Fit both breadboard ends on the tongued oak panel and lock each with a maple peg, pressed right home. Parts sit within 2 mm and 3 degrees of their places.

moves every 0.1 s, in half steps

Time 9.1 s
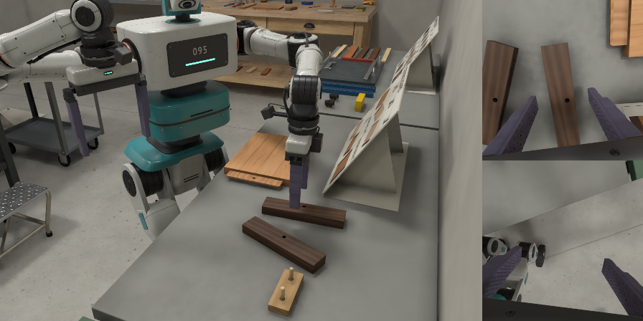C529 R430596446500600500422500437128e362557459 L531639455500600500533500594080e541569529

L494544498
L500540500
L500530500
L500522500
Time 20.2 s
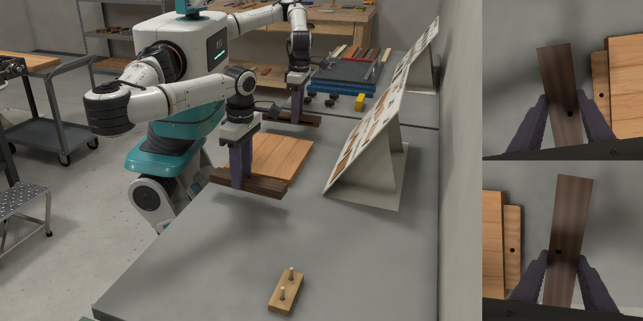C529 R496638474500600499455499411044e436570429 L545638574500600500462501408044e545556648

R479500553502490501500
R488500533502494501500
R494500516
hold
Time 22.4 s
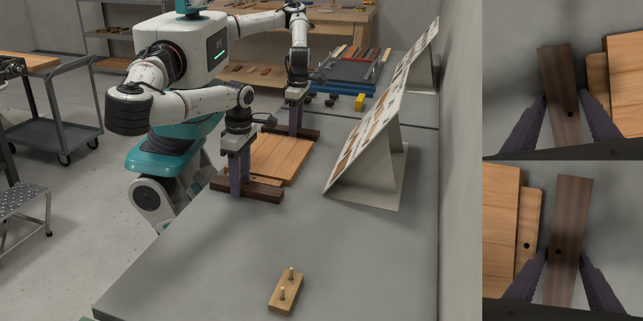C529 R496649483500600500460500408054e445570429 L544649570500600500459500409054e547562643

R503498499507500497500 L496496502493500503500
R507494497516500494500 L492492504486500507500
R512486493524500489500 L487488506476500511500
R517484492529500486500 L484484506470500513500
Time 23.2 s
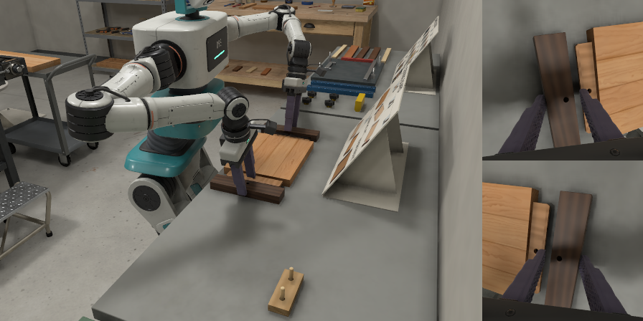C529 R501645483512596526462529412054e426573430 L539645570488596474461471413054e540567662

R511500524 L487500477
R511500527 L488500475
R513500528 L487500472e513490473
R513500528 L488500471
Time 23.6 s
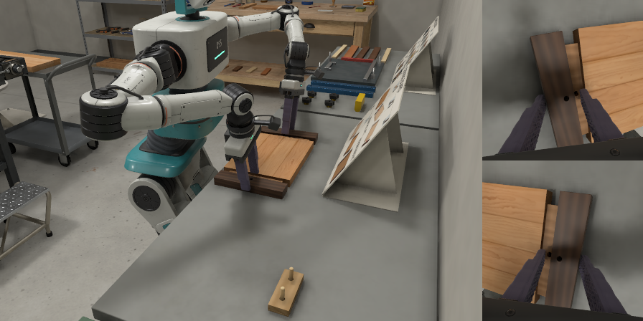C529 R503645489512596526462528412054e433572429 L536646564488596474461472413054e543567657

R512500525 L489500473
R510500521e524490499 L490500479
R506500516e517490499 L493500486
R505500511 L497500491
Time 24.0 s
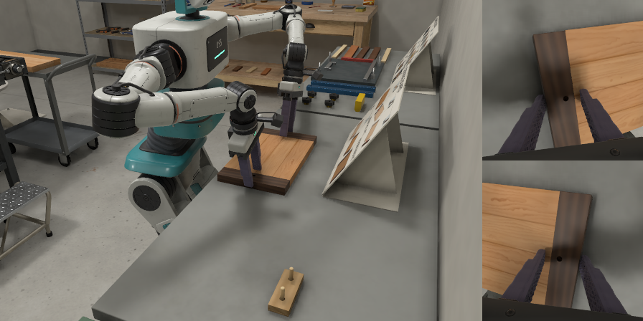C529 R505645493512596526462528412055e439570429 L534645561489596474461472412055e545566652

hold
R502500504503500499500 L498500496
hold
hold
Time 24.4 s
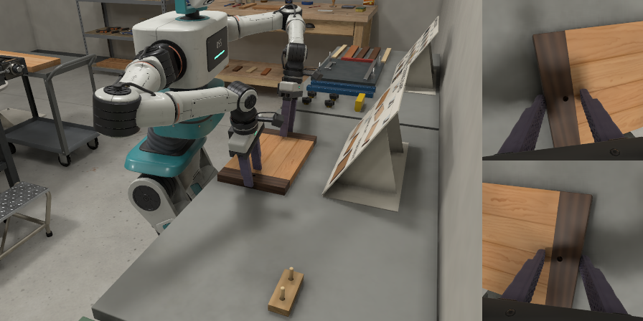C529 R505645493511596526462528412055e439570429 L534646560489596475461473412055e545566651

R498496496 L501498503
R495486489 L503494507
R494464484 L505482511
R498446482500502500485 L505470511
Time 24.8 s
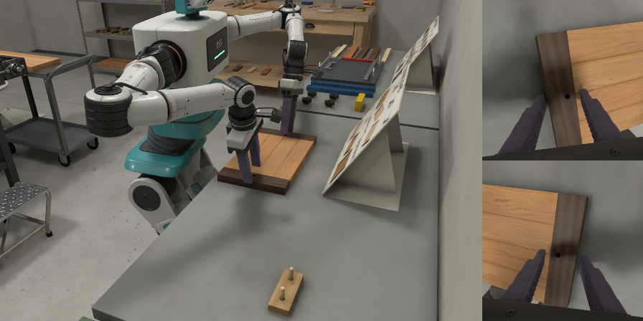C529 R504640490512596526462529412054e435571429 L535643562489596474461472412054e544565653

R501448462498508503500 L501456513
R503460437497514505500 L498444521
R505478412497518505500 L493444536504500498500
R508494397494520506500 L487450552509500497500
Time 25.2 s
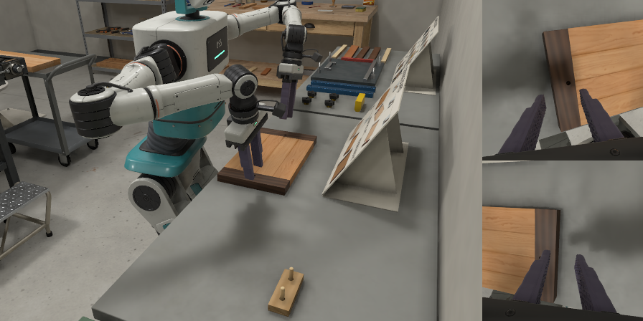C529 R505632475512597523451526417039e429571430 L534631568490596476460474412054e541560659

R509502393493522507500 L485460562509500497500
R510502391493524507500 L484466571509500497500
R508500390493524507500 L482470574512500496500
R508500390493524507500 L481470572512500496500
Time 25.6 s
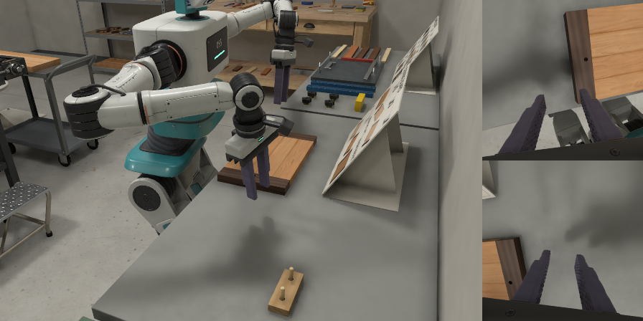C529 R507632451510598517436519426039e426572430 L530624584493598483460482410054e534557669

R508502390491522506500 L481470572512500496500
R510502391491522506500 L482470574512502496500
R510500391491524506500 L482470574512502496500
R510500391491524506500 L483470573511500498500e453500541
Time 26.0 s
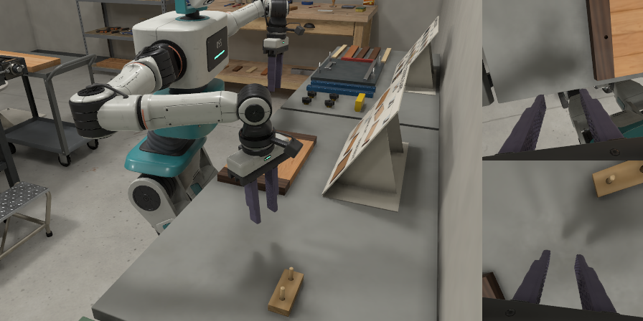C529 R509632427508599511423513437039e429571430 L526617599497599490459490409054e524557679

R508502390490524508500 L483470573511500498500e451500537
R510502391490522508500e543486497 L482470570512500496500
R509502388491522506500e547480498 L485474562511500498500
R510500391491522506500 L488480550508500498500
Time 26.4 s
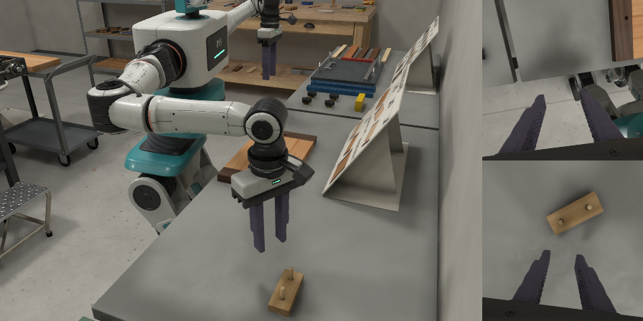C529 R511632403504600505413506451039e438568429 L523611614499600497459497409054e513558688

R510500398491522506500 L492488533506500499500
R509500410492520504500 L497492519506500499500
R507500432492514504500 L499496509
R504502457495508504500
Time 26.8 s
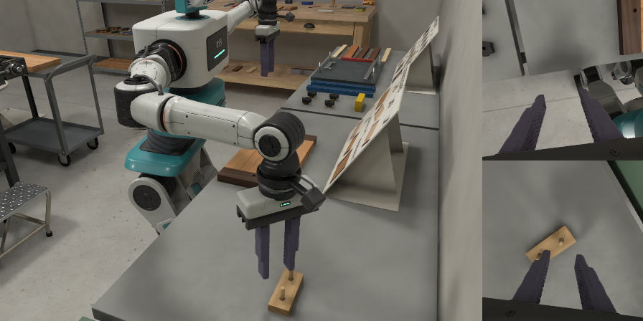C529 R513632386500600501407501462039e450567429 L522609617500600500459500409054e510559690

R503502478496504502500
R503500492 L500500500
hold
hold
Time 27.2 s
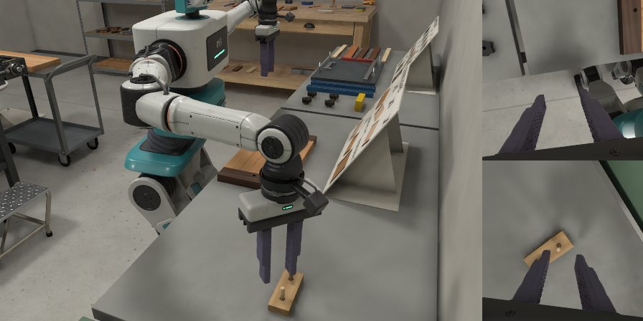C529 R513632385500600500407500463039e453566429 L522609617500600500459500409054e511559690

R506512499498500499487
R511524498
R511534498
R510538499 L500500500
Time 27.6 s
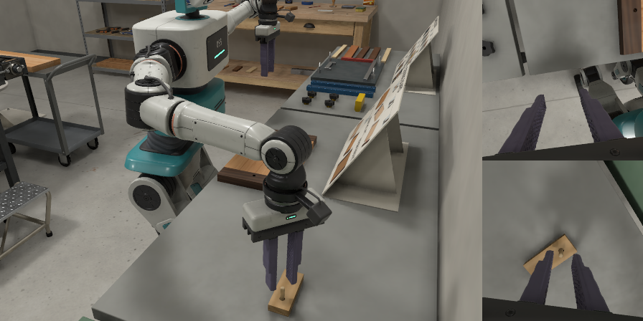C529 R515638384500600500407500463026e454568430 L522609617500600500459500409054e511559690

R506536499
R503528499
R500514500
hold
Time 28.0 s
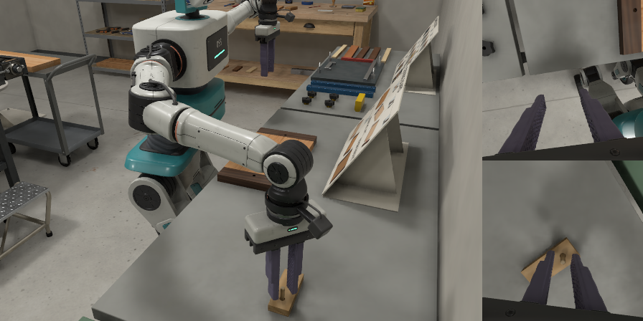C529 R516643384500600500407500463026e455569430 L522609617500600500459500409054e511559690

hold
R500500500500500500474
hold
hold
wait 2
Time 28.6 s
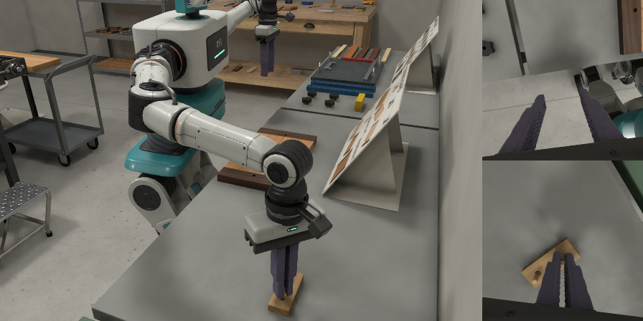C529 R516643384500600500407500463007e455569430 L522609617500600500459500409054e511559690

hold
hold
hold
R500488500
R499474502
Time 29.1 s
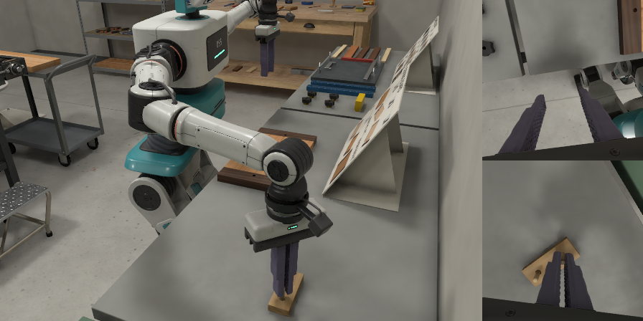C529 R516640385500600500407500463007e455569430 L522609617500600500459500409054e511559690

R498456506e496480499
R497444515
R496444538
R496458564
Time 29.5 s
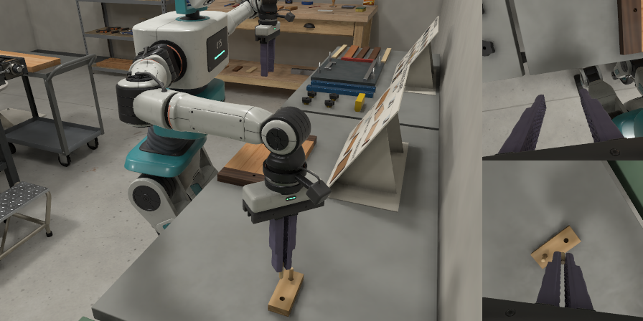C529 R515630391501600499407500463007e451565429 L522609617500600500459500409054e511559690

R493478587
R491492600
R491500604
R491500604
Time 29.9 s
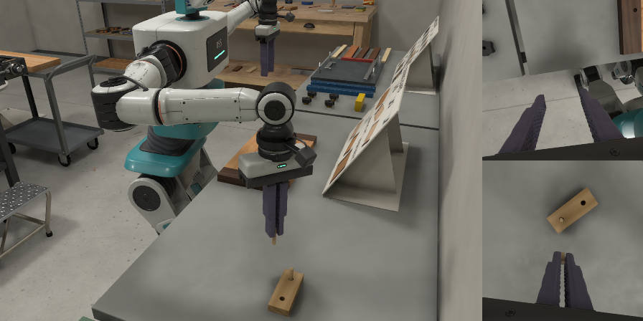C529 R513628412501600498407500463007e440567429 L522609617500600500459500409054e511559690

R491502604
R490502606
R491502607
R491500607
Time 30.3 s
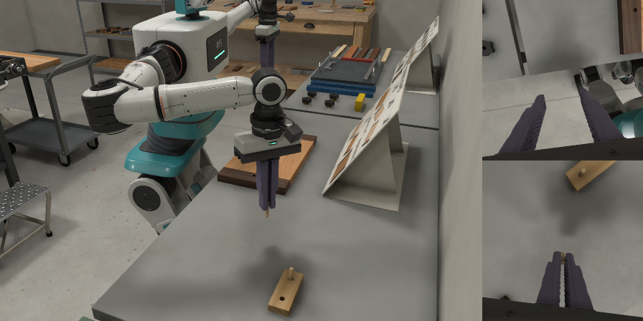C529 R511628435500600498407500463007e436569429 L522609617500600500459500409054e511559690

R492500605
R491502604
R491502607e519486501
R491500607
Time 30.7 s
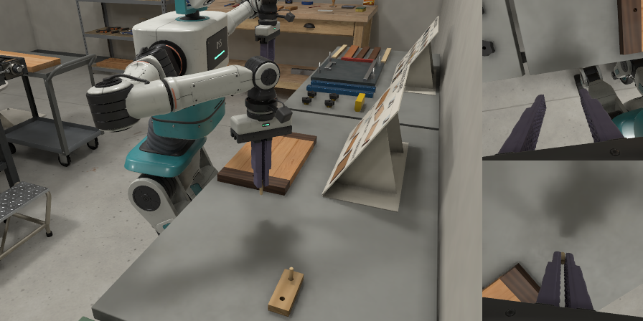C529 R508628457500600499407500463007e438567429 L522609617500600500459500409054e511559690

R492500605
R492502605
R491502604
R491504600
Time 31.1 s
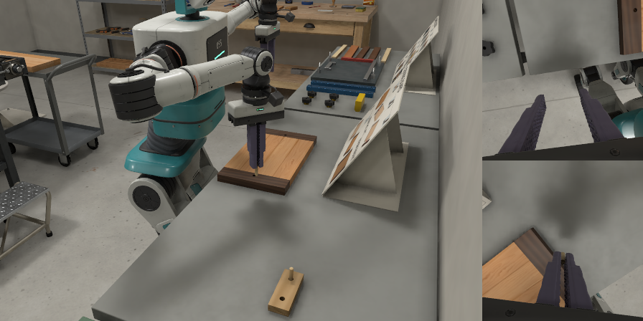C529 R506628480500600499407500463007e449563429 L522609617500600500459500409054e511559690

R492514588e562474512
R493522575e557482512
R497524548e541498508
R499524523e519504503
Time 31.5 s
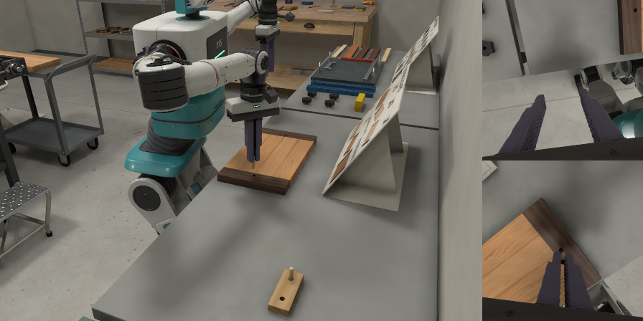C529 R505633493500600499407500463007e462560432 L522609618500600500459500409054e511559690

R500516507e504502501
hold
R500500500
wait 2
R500502500
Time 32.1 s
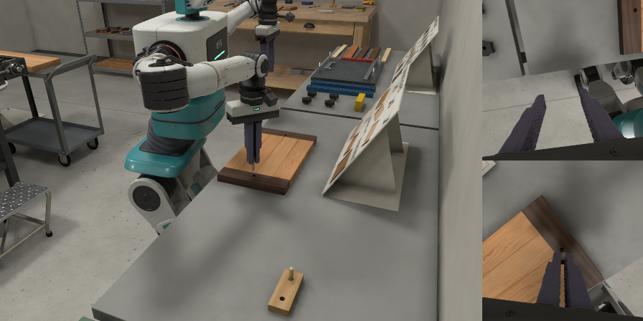C529 R505634494500600500407500463007e462560432 L522609617500600500459500409054e511559690

R501504498
R503508499
R503510499
R501510498
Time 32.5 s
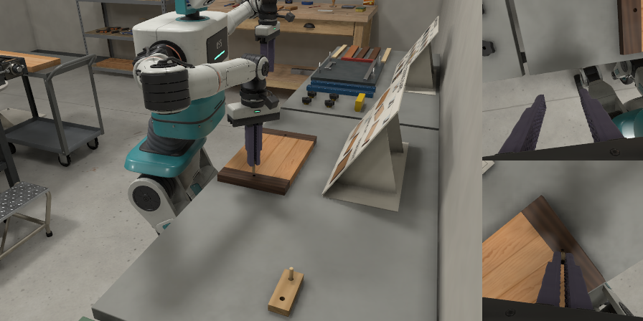C529 R505636494500600500407500463007e463561432 L522609617500600500459500409054e511559690

R501510498
R500512500
R500512500
R500510500
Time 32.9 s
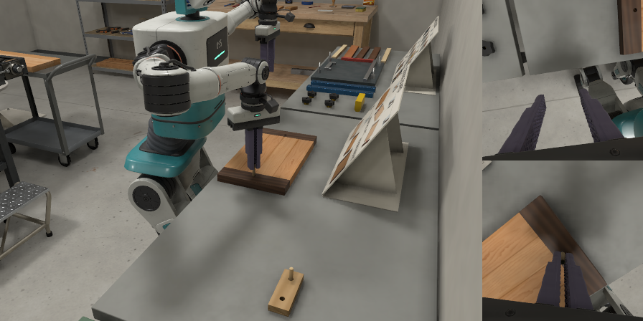C529 R505638493500600500407500463007e463562432 L522609617500600500459500409054e511559690

R500510500
R500510500
R500510500
R500510500
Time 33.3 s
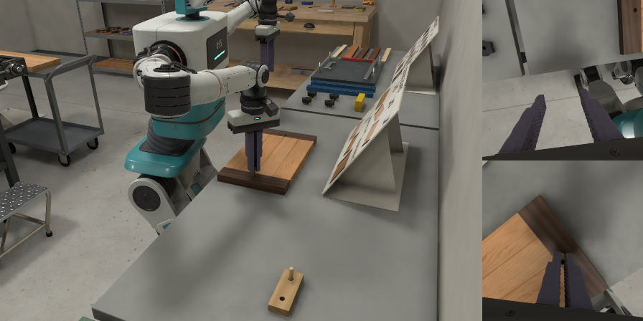C529 R505641493500600500407500463007e463563432 L522609617500600500459500409054e511559690

R500510500
R500510500
R500512500
R500512500
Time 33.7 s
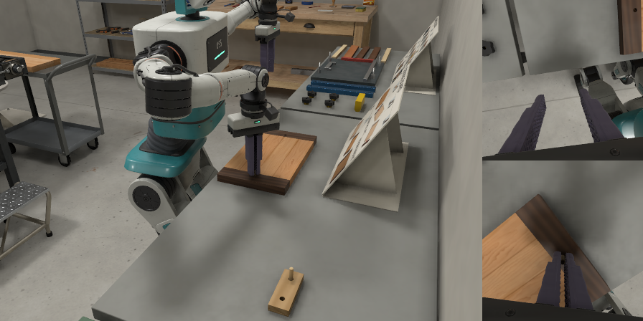C529 R505643494500600500407500463007e464564432 L522609617500600500459500409054e511559690

R500510500
R500508500
R500510500
R500500500
hold
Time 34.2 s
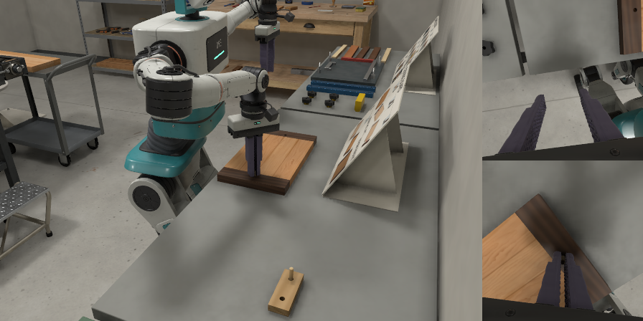C529 R505644494500600500407500463007e464564432 L522609617500600500459500409054e511559690

hold
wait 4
R500500500500500500523
hold
hold
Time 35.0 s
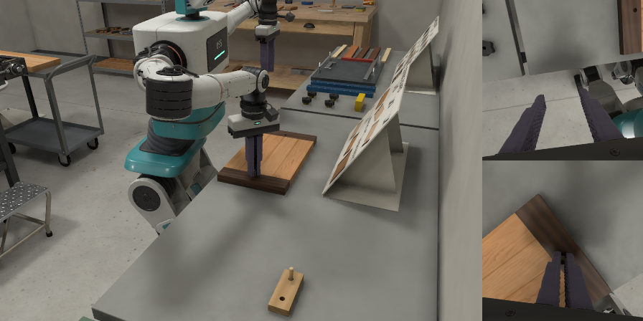C529 R505644494500600500407500463017e464564432 L522609617500600500459500409054e511559690

hold
R500498500
R500488500
R499472497
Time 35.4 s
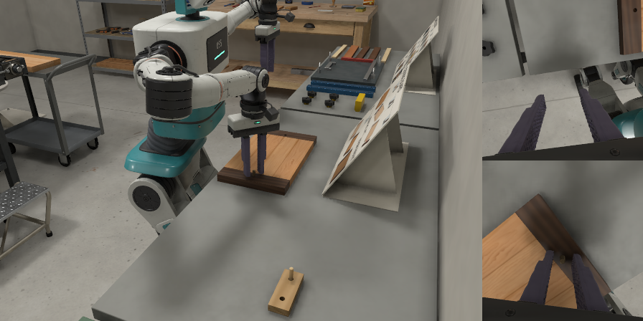C529 R505643493500600500407500463030e464564432 L522609617500600500459500409054e511559690

R501456488
R503450473500500500510
R509464446
R513484420
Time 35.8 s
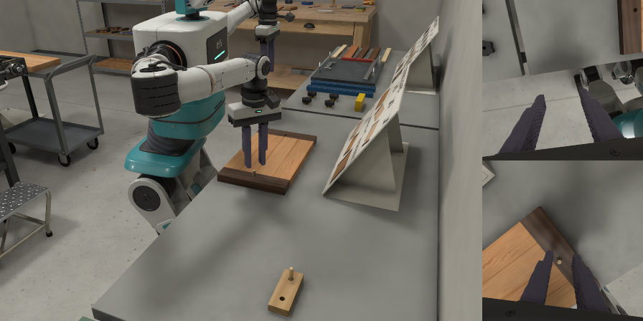C529 R506633487500600500407500463035e456562431 L522609618500600500459500409054e511559690

R515496402
R515500395
R516500393
R516500393
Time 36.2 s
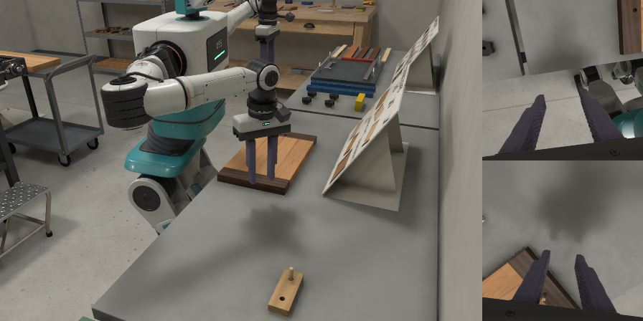C529 R510633465500600501407500463040e443567429 L522609617500600500459500409054e511559690

R516500393
R516500393
R516500393
R518500394e502496501
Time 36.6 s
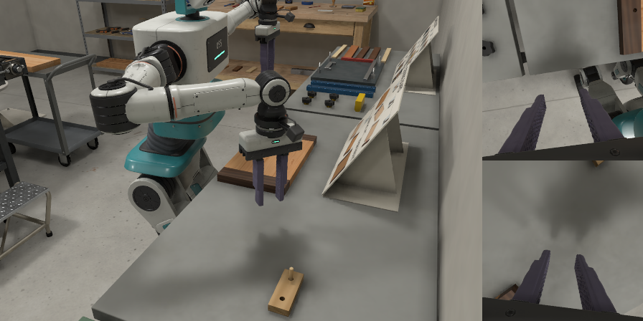C529 R513633441500600501407500463040e439569429 L522609617500600500459500409054e511559690

R518500394e512490501
R518500394
R518500394
R519500395
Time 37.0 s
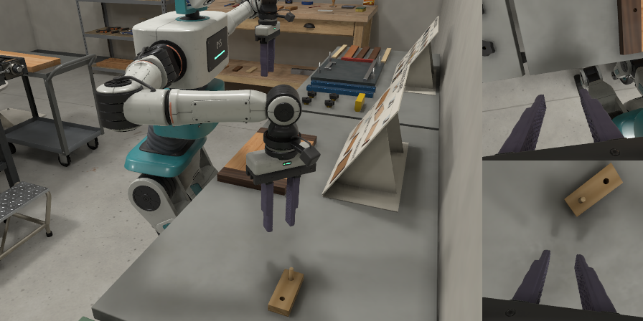C529 R517633418500600501407500463040e443567429 L522609617500600500459500409054e511559690

R518500401
R517498410
R513498434497500501500
R511500462
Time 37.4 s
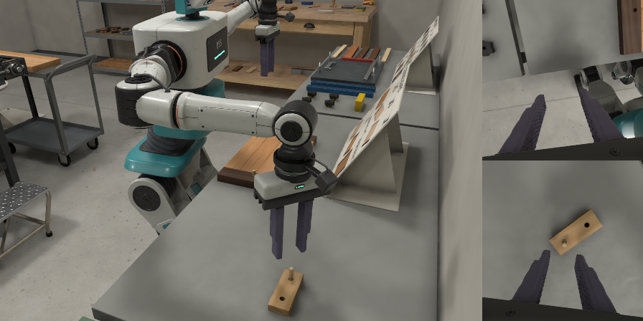C529 R520632399500600501407500464040e451566429 L522609617500600500459500409054e511559690

R507500483
R503500495498500499500
hold
hold
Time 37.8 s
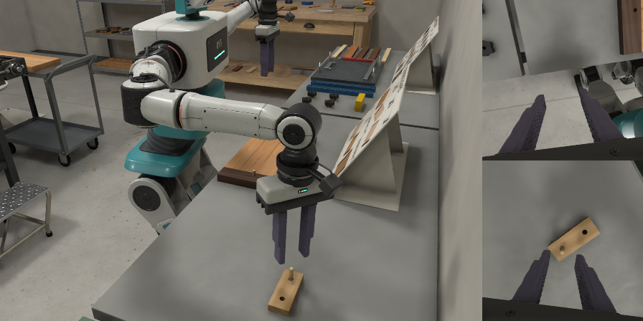C529 R521633397500600500407500463040e453566430 L522609617500600500459500409054e511559690

R501510498500500500486
R501524498
R500536500
R499540502
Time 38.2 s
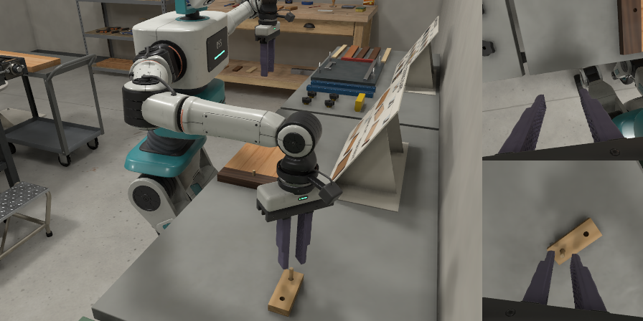C529 R521637397500600501407500463026e453567430 L522609617500600500459500409054e511559690

R500534500
R500526500
R500514500
R500504500
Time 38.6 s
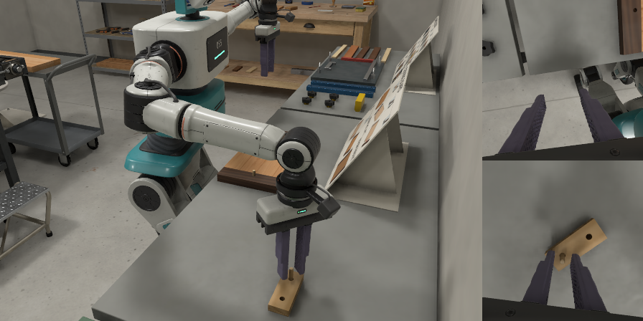C529 R521643397500600501407500463026e454569429 L522609617500600500459500409054e511559690

hold
R500498500498500499474
hold
R500500500
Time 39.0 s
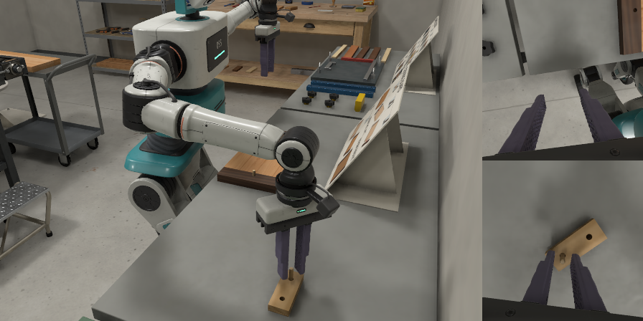C529 R521643397500600500407500463026e453569429 L522609617500600500459500409054e511559690

hold
hold
hold
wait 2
R500488500
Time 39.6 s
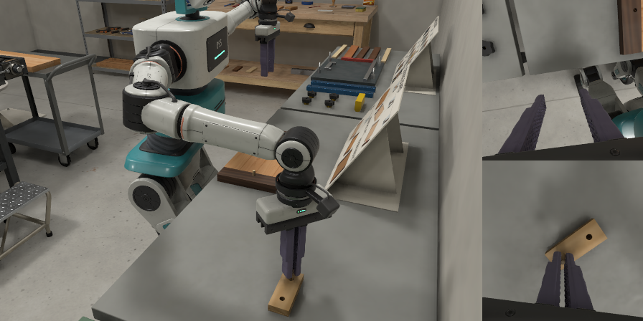C529 R521643397500600500407500463007e453569429 L522609617500600500459500409054e511559690

R500472500
R500452507e500478500
R501440520e496478499
R506446545
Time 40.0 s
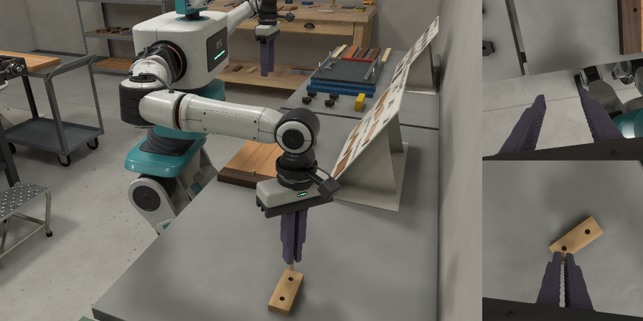C529 R521633399501600500407500463007e452566429 L522609617500600500459500409054e511559690

R506462571
R508480592
R508494604
R510500608
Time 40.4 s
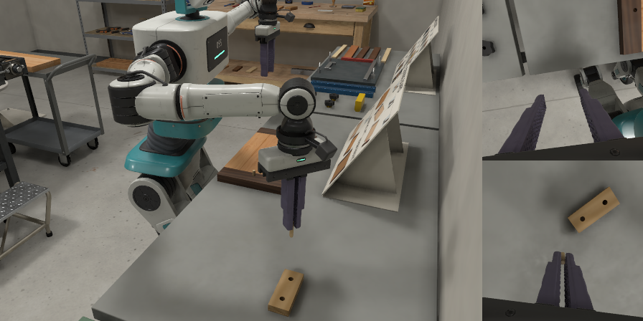C529 R523628417501600499407500463007e448565429 L522609617500600500459500409054e511559690

R509502609
R511502610e515488503
R511500610
R511498610
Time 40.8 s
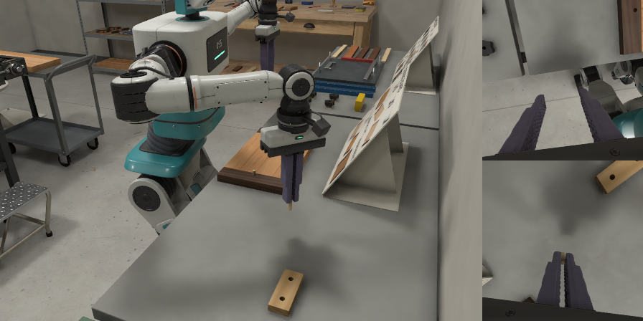C529 R524628441500600499407500463007e450564429 L522609617500600500459500409054e511559690

R509500609
R510502608
R512502609
R511500610
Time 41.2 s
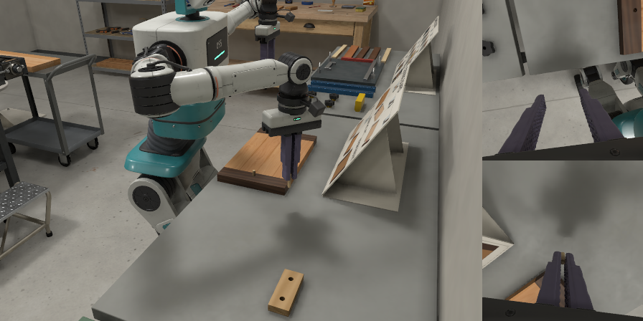C529 R526628465500600499407500463007e459561431 L522609617500600500459500409054e511559690

R510500608e559476520
R510500608
R510500608
R510500608
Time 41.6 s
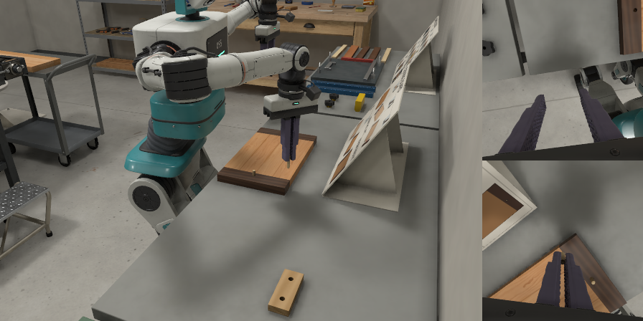C529 R528628489500600499407500464007e474557437 L522609617500600500459500409054e511559690

R510500608
R509500609e575480553
R509500609e574480562
R510500608e571486566
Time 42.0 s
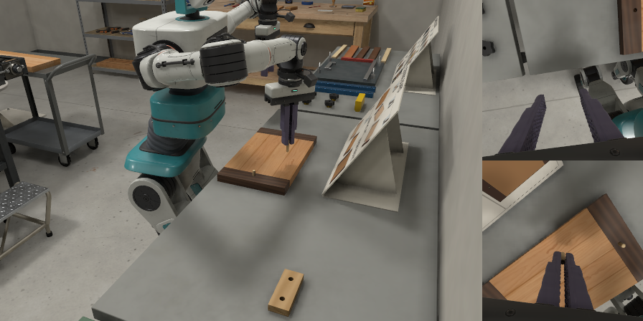C529 R530628513500600499407499463007e492553449 L522609617500600500459500409054e511559690

R510500608e568492571
R510500608e563490578
R510500608503500499500e557492581
R511500606e550496584
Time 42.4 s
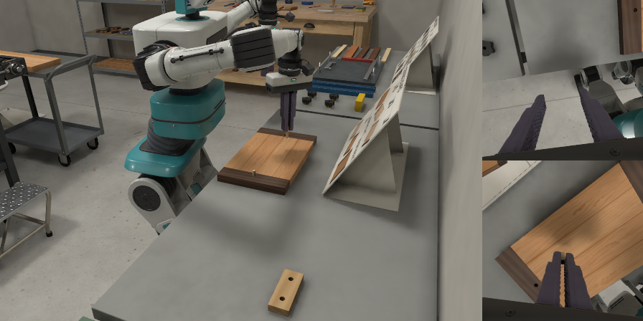C529 R532628537500600499407499464007e506550467 L522609617500600500459500409054e511559690

R509502602e543500586
R508512592e534502578
R507520577e528512567
R505526547e519518544
